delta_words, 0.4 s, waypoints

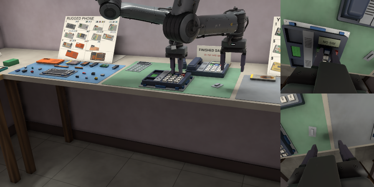R 374 394 1213, 0 100 1, 91 0 -42, 71. L 152 446 1365, 1 100 0, 91 -1 -42, 27. Base. Camera 494, -2 38 93, 100 6 0

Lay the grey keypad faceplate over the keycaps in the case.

R right 0 L left 1 up 5 tipaway 0 open 5 B500500500
